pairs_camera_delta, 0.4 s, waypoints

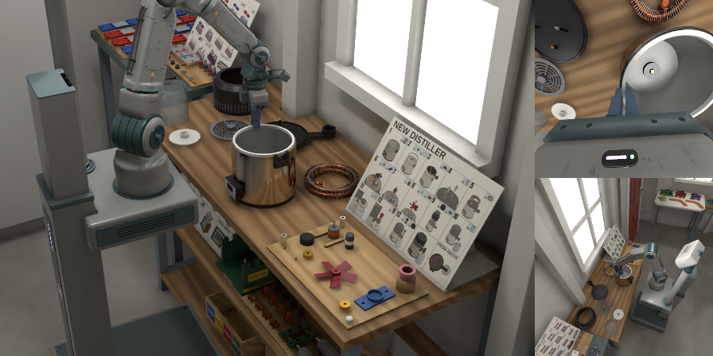R -34 -161 2407, 0 84 54, 28 52 -81, 5. Base. Camera 1363, 0 -84 -55

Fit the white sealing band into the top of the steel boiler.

position x=+0 y=+0 z=+0 rotation rx=+0.2 ry=-0.4 rz=-0.3 grip=+11 | base forward=+0 left=+0 turn_left=+0.0
